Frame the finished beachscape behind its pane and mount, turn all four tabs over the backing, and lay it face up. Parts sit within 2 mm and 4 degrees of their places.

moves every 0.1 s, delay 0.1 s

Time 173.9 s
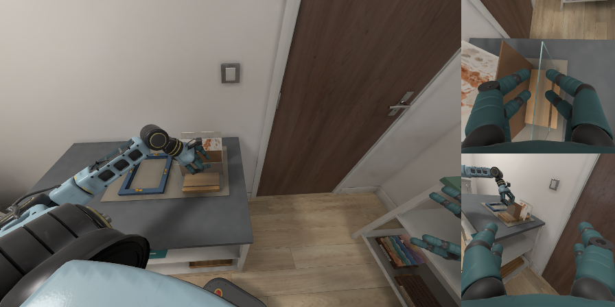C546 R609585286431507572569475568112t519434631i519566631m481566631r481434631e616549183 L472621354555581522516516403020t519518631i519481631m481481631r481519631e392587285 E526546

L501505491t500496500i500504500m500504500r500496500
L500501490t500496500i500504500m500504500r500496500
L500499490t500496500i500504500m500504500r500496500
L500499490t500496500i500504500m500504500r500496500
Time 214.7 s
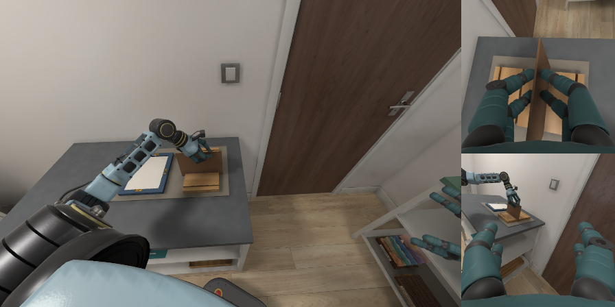C546 R609585285431507572569475568112t519434631i519566631m481566631r481434631e616549183 L472624369555581522516516403003t519509631i519490631m481490631r481510631e404596293 E526546

L499499493t500496500i500501500m500505500r500495500
L499499493t500492496i500512494m500512494r500489494
Lt500485491i500523486m500523486r500478486
Lt500480488i500531480m500530479r500471480
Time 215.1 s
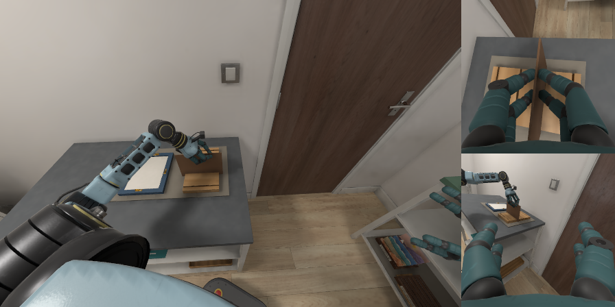C546 R609585286431507572569475568112t519434631i519566631m481566631r481434631e616549183 L472623367555581522516516403000t519506631i519492631m481492632r481507631e403596291 E526546

hold
Lt500482489i500528481r500473482
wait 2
L499490499
L496480499
L489474498
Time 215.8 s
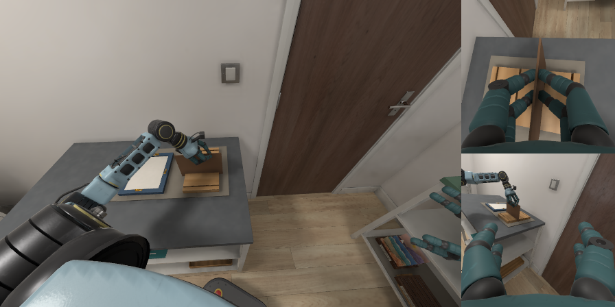C546 R609585286431507572569475568112t519434631i519566631m481566631r481434631e616549183 L472623366555581522516515402000t519506630i519493630m481493631r481506630e402596291 E526546

L480476498
L466483498501496500500
L456491499501491500500
L452497501502484501500
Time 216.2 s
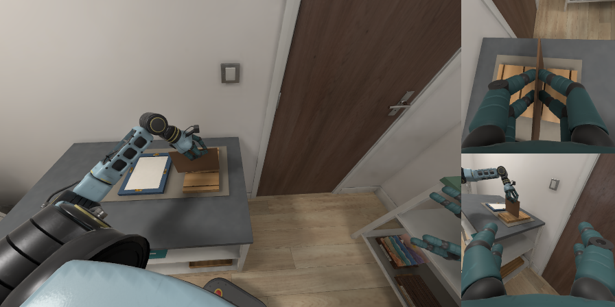C546 R609585285431507572569475568112t519434631i519566631m481566631r481434631e616549183 L466615366555581523517516403000t519506630i519493630m481493631r481506630e400593290 E526546

L454500503502480501500
L457501505502477502500
L460501506502476502500
L460500506503475502500
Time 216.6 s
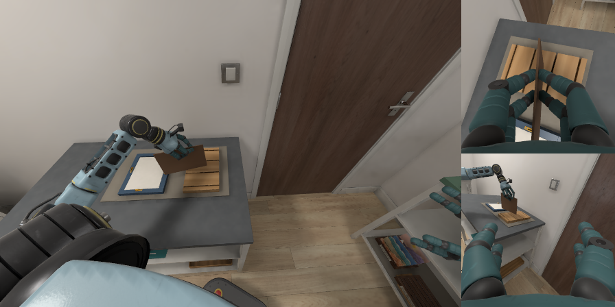C546 R609585286431507572569474568112t519434631i519566631m481566631r481434631e616549183 L450615368548580536538518409000t519506630i519493630m481493631r481506630e396595280 E526546

L460500506503475502500
L460500506503475502500
L460501506503475502500
L459501506503475503500
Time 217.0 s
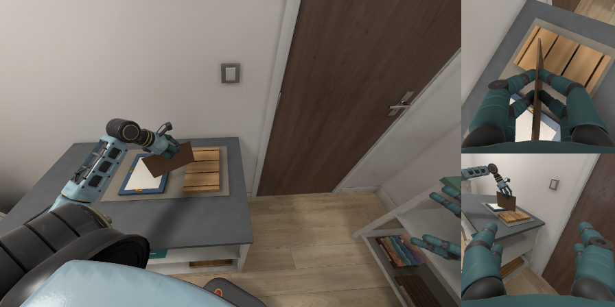C546 R609585286431507572569475568112t519434631i519566631m481566631r481434631e616549183 L439615370536580548558521421000t519506630i519493630m481493631r481506630e396597276 E526546

L459501505503475503500
L458500505503475502500
L458500505503475502500
L458500505503475502500
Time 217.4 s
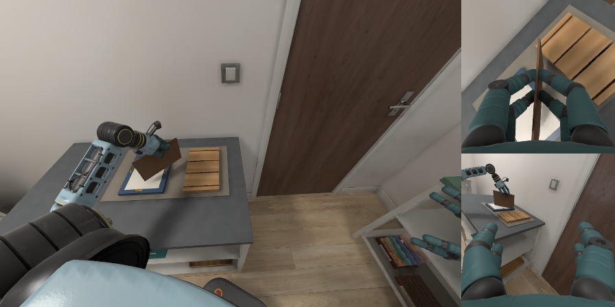C546 R609585286431507572569475568112t519434631i519566631m481566631r481434631e616549183 L426615373520579558576525440000t519506630i519493630m481493631r481506630e397599271 E526546

L458500505503475502500e502502496
L458500505503475502500
L457500505503475502500
L457500504503475502500
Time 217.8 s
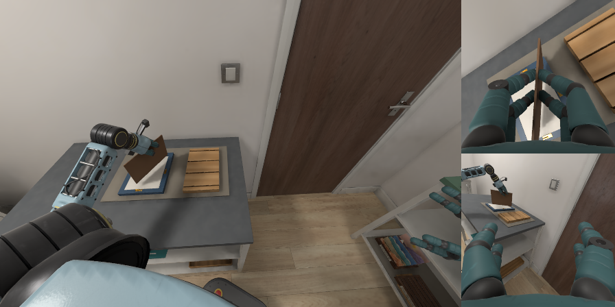C546 R609585286431507572569475568112t519434631i519566631m481566631r481434631e616549183 L412615375502577563589527464000t519506630i519493630m481493631r481506630e398600270 E526546

L457500504503475502500t500483490i500527482
L458500504503475502500
L460500503503476502500
L471500502502483502500e500499506
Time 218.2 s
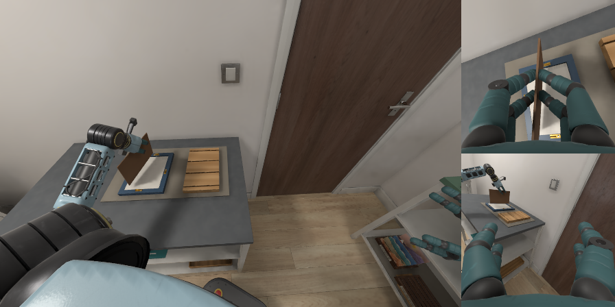C546 R609585286431507572569475568112t519434631i519566631m481566631r481434631e616549184 L396616377481575563595530493000t519506630i519493630m481493631r481506630e399602271 E526546

hold
L493500500500496501500
hold
Li500527483m500529479
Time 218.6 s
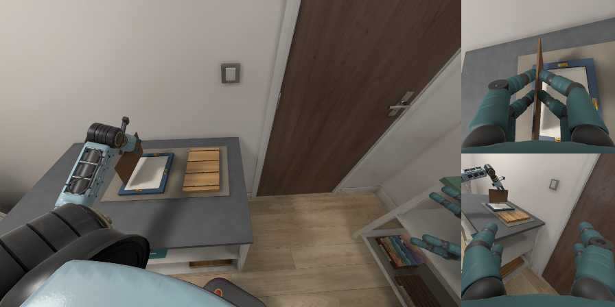C546 R609585286431507572569475568112t519434631i519566631m481566631r481434631e616549183 L390616377473574562595531504000t519506630i519493630m481493631r481506630e399601271 E526546

L500499499
L500502499500499501500
L499507500499497502500
L499511500498495503500
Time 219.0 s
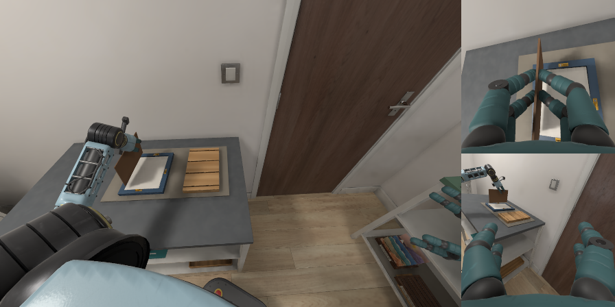C546 R609585286431507572569475568112t519434631i519566631m481566631r481434631e616549183 L390616377472574561595532505000t519506630i519493630m481494630r481506630e399601272 E526546

L498512500498495503500
L498510499499495503500
L499506498500496503500
L500504497500497503500
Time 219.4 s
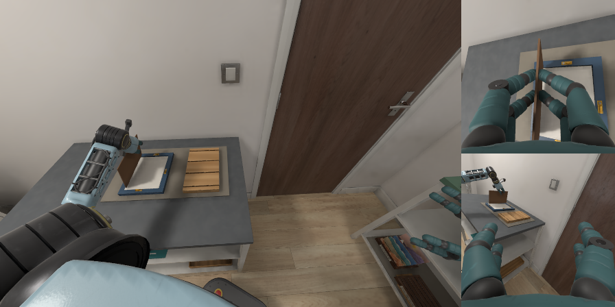C546 R609585286431507572569475568112t519434631i519566631m481566631r481434631e616549183 L390619377467574558593535509000t519506630i519493630m481494630r481506630e400602273 E526546

L501503497499498503500
L501503498498499503500
L500504501497499502500
L499504503497499501500
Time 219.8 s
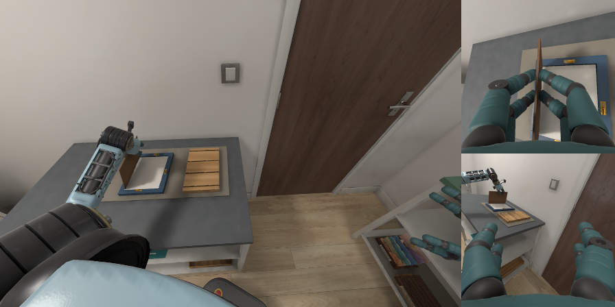C546 R609585286431507572569475568112t519434631i519566631m481566631r481434631e616549184 L390621377462574556592538511000t519506630i519493630m481493630r481506630e400602274 E526546

L498504503497499500500
L497503502
L497501501
L497500500
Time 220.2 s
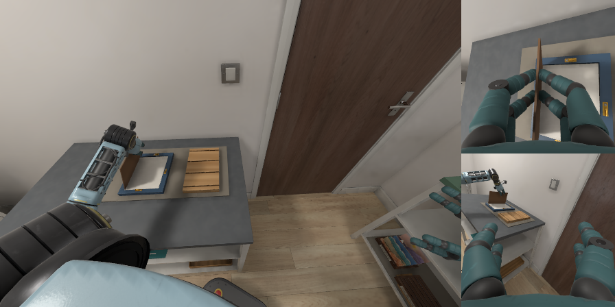C546 R609585286431507572569475568112t519434631i519566631m481566631r481434631e616549183 L389622378461575553591539511000t519506630i519493630m481493630r481506630e400601275 E526546

hold
L498500499
hold
hold
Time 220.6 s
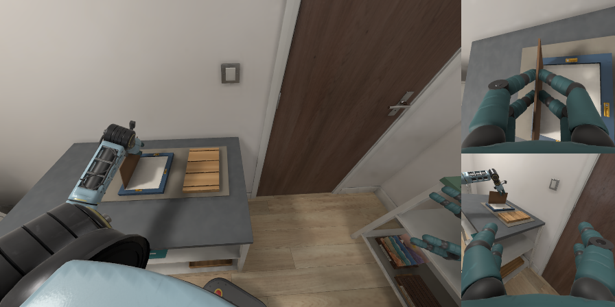C546 R609585286431507572569475568112t519434631i519566631m481566631r481434631e616549183 L389622378462576553591539511000t519506630i519493630m481494630r481506630e400601276 E526546

L500494499
L500486499
L500474500
L500467500e493490510
L500472499
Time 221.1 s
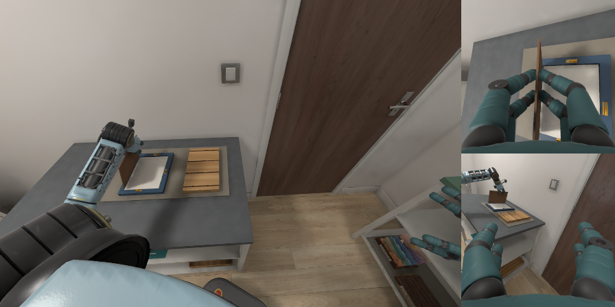C546 R609585286431507572569475568112t519434631i519566631m481566631r481434631e616549183 L389618378462575553592539511000t519506630i519493630m481494630r481506630e399600277 E526546

L500483499
hold
hold
hold
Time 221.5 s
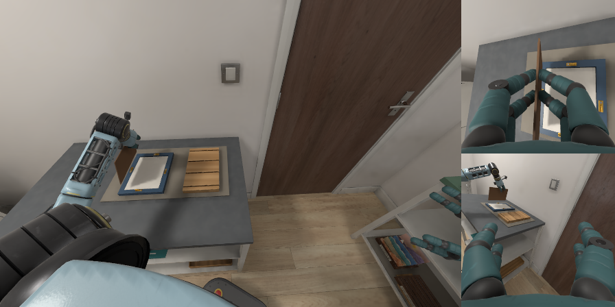C546 R609585286431507572569475568112t519434631i519566631m481566631r481434631e616549183 L389612378462575553591539511000t519506630i519493630m481494630r481506630e398598278 E526546

hold
R500500500
R500500505501502500500
R501500514503507500500
R503501526505512501500
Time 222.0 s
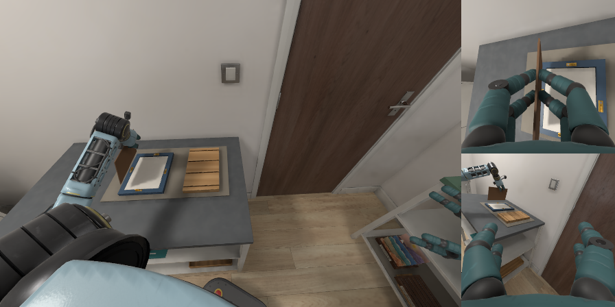C546 R609585287432507573569474567112t519434631i519566631m481566631r481434631e616550184 L389612378462575554591539511000t519506630i519493630m481494630r481506630e398598278 E526546

R504502538506518502500
R505503550506522503500
R504505559504527503500e502535514
R502507565501529504500e502538520
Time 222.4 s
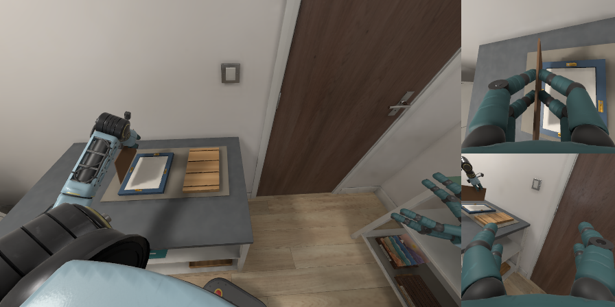C546 R611586300447501585581472551112t519434631i519566631m481566631r481434631e617556185 L389612378462575554591539511000t519506630i519493630m481494630r481506630e398598278 E526546

R496510567497530505500e501539527
R487513567492529506500e499542532
R475517563486526505500
R461520557480520504500
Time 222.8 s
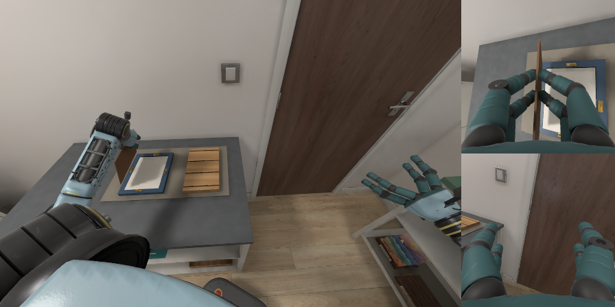C546 R610590324480503598596479521112t519434631i519566631m481566631r481434631e617572196 L389612378462575553591539511000t519506630i519493630m481494630r481506630e398598278 E526546

R446522547475514503500e492535549
R432520536471507501500e489531553
R421519523469501498500e486527555
R415515509469494494500e485520555
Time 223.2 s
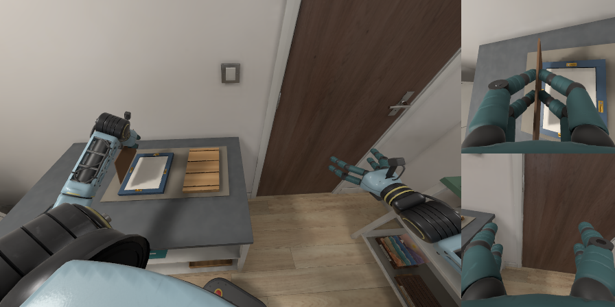C546 R591598338491531595598486514112t519434631i519566631m481566631r481434631e614583211 L389612378462575553591539511000t519506630i519493630m481494630r481506630e398598278 E526546

R417511497470490492500e485513552
R424506488473487490500e485507548
R435503482476487489500e486504542
R448501480481487490500e487501535
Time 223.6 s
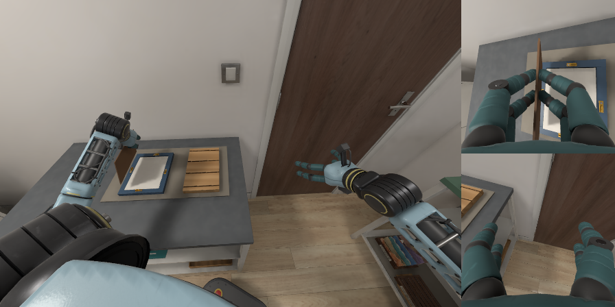C546 R566601337485559580594483530112t519434631i519566631m481566631r481434631e610587227 L389612378462575553591539511000t519506630i519493630m481494630r481506630e398598278 E526546

R461500481485489491500e490500527
R476499485490492494500e493500517
R487499491
hold
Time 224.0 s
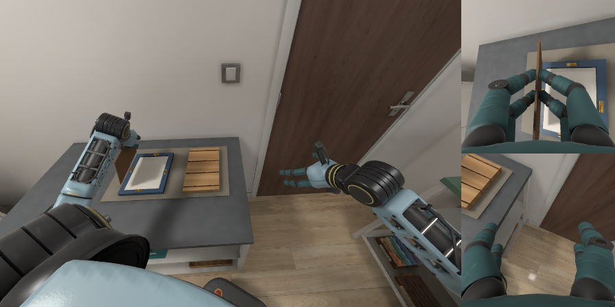C546 R556602332483570570589480541112t519434631i519566631m481566631r481434631e607587233 L389612378462575553592539511000t519506630i519493630m481494630r481506630e398598278 E526546

hold
R500500498 Lt500483491m500530479
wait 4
R501499498
R501499497
hold
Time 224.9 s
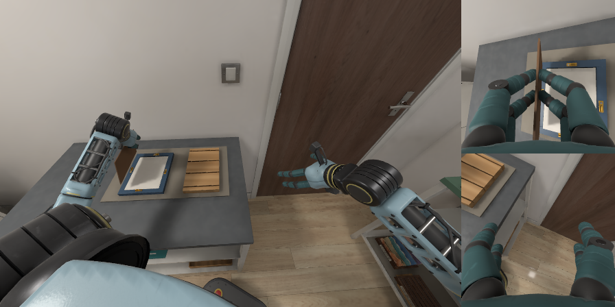C546 R555602331483571569589481542112t519434631i519566631m481566631r481434631e607587234 L389612378462575553592539511000t519506630i519493630m481494630r481506630e398598278 E526546

hold
hold
Rt500503500i500497500m500497500r500503500 L521488504500503500500
Rt500512500i500488500m500488500r500512500 L541478509500506499500
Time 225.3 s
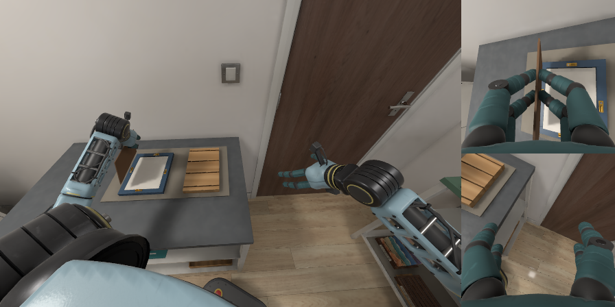C546 R555602331483571569589480542112t519435631i519565631m481565631r481435631e607587234 L390612378462575554592539510000t519506630i519493630m481494630r481506630e398598278 E526546

R501499499t500512500 L557469513500509498500
R502499499499500500500t500511500i500489500m500489500r500511500 L563467513500510497500
Rt500511500i500490500m500489500r500510500 L565467513500511497500e505485534
Rt500511500i500489500m500489500r500511500 L565468512500512497500e507484535
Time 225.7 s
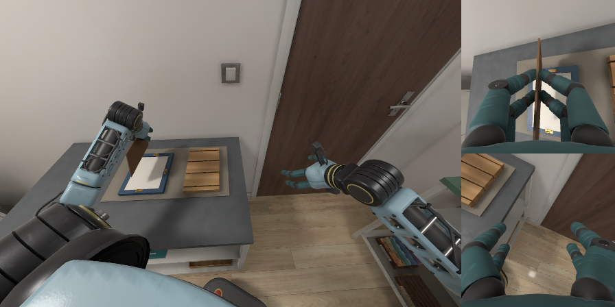C546 R555602331483571568589481542090t519448631i519553631m481553631r481447631e607587234 L407603382468576557593537502000t519506630i519493630m481494630r481506630e399596285 E526546

Rt500511500i500489500m500489500r500511500 L566469510501512497500e510484535
Rt500511500i500490500m500489500r500510500 L567470509501513497500
Rt500510500i500489500m500489500r500511500 L568471508501513496500
Rt500504500i500491500m500491500r500509500 L569472507501513496500
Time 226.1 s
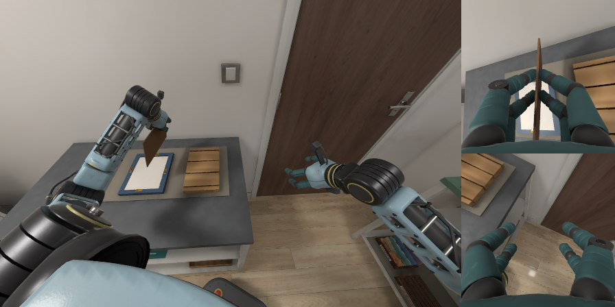C546 R555602331483571568589481542063t519462631i519541632m481540632r481459632e607587234 L428594386478576560593535490000t519506630i519493630m481494630r481506630e402591296 E526546

Rt500503500i500496500m500496500r500504500 L569473506501513496500
Ri500499499m500499499r500501499 L570474504501513497500
Rt500506499i500494499m500494499r500506499 L571476502501513497500
Rt500501500i500499500m500499500r500501500 L572477500501514496500
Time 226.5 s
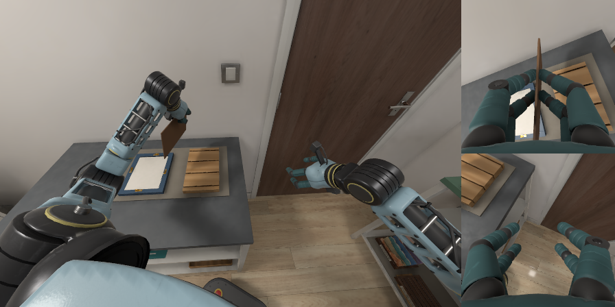C546 R555602331483571568589481542053t519466631i519535631m481535631r481465631e607587234 L450586388489577563592532478000t519506630i519493630m481494630r481506630e411588307 E526546

Ri500499500m500499500r500501500 L572478498501514496500
Rt500498500 L572479497501514496500
L572480495501512497500e544491521
L573482493501509497500e546489519
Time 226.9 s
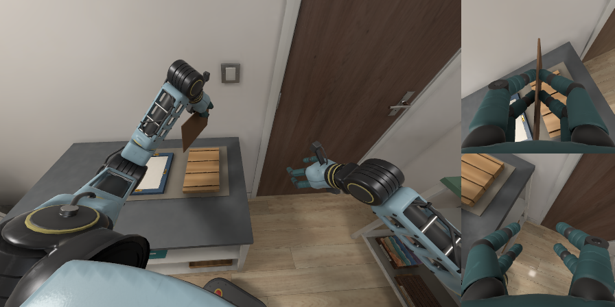C546 R555602331483571568589481542051t519467631i519533631m481533631r481467631e607587234 L476579388502576564589528464000t519506630i519493630m481494630r481506630e428586318 E526546

L573484489501506498500
L573486486
L573490483
L572493481
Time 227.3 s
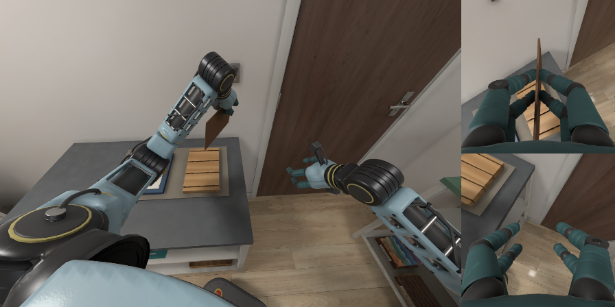C546 R555602331483571568589481542051t519467631i519533631m481533631r481467631e606587234 L499575385506576565587527460000t519506630i519493630m481494630r481506630e445583322 E526546

L571498478
L570502475e550490498
L568507472
L564510471
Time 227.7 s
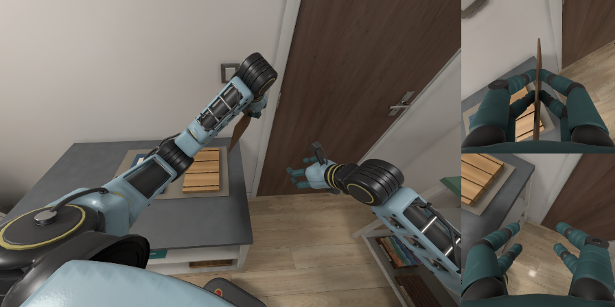C546 R555602331483571568589481542051t519467631i519533631m481533631r481467631e606587234 L522575378506576565587527460000t519506630i519493630m481494630r481506630e461580322 E526546

L557512472
L548513475
L531509482
L516505490
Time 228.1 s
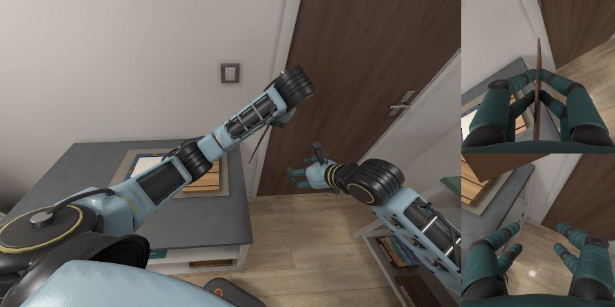C546 R555602331483571568589481542051t519467631i519533631m481533631r481467631e606587234 L537579370506576565587527460000t519506630i519493630m481494630r481506630e471579319 E526546

hold
hold
hold
hold
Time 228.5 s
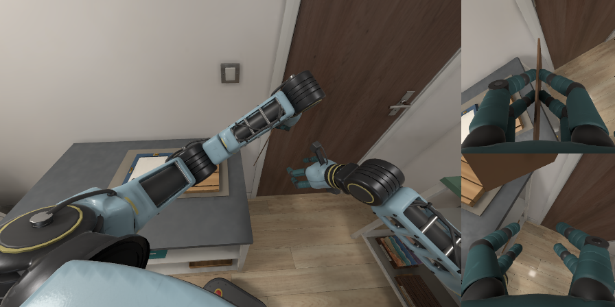C546 R555602331483571568589481542051t519467631i519533631m481533631r481467631e606587234 L540580369507576565587527459000t519506630i519493630m481494630r481506630e474579318 E526546

R499500499
hold
R497500499
hold
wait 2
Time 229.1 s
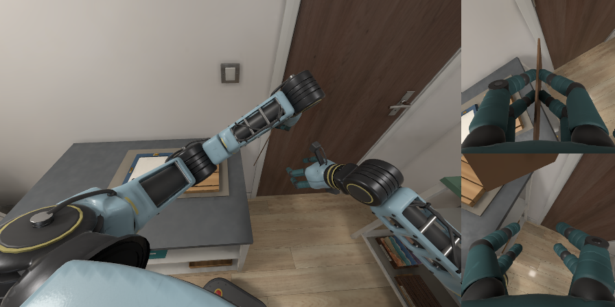C546 R555602331483571568589481542051t519467631i519533631m481533631r481467631e606587234 L540580369507576565587527459000t519506630i519493630m481494630r481506630e474579318 E526546

hold
Lt500484492i500526484r500472481 B500501501
B498508507
B495520520
B491534534
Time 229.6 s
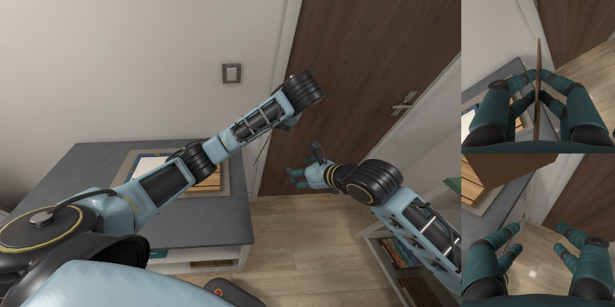C546 R554602331482571568589481542051t519467631i519533631m481533631r481467631e603587235 L539580369506576565587528459000t519506630i519493630m481494630r481506630e471579318 E526546

B488545546
L491499501 B485554555
B483559560
B483561561
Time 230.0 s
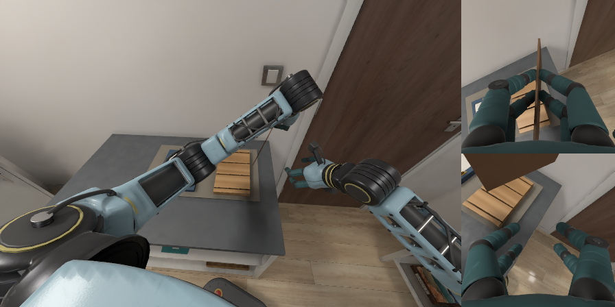C546 R554602331483571568589481542051t519467631i519533631m481533631r481467631e609587231 L539580369507576565587527459000t519506630i519493630m481494630r481506630e478579317 E526546

B484557558
R501499498 B486551552
B489541542
B492529529
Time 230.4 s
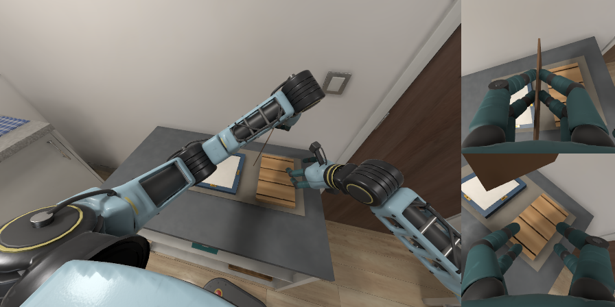C546 R555602330483571568589481542051t519467631i519533631m481533631r481467631e608587234 L540580369507576565587527459000t519506630i519493630m481494630r481506630e475579317 E526546

R504500498 B496514515
B499510510
B501519519
B500534534
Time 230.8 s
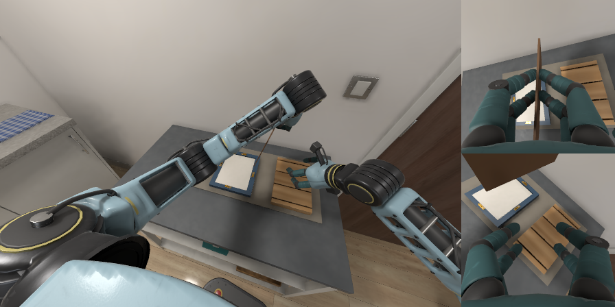C546 R554602331482571568589481542051t519467631i519533631m481533631r481467631e603587236 L540579369506576565587528459000t519506630i519493630m481494630r481506630e471579319 E526546

B500544545
R486498504500500498500 B500545545
B500535535
B500518518
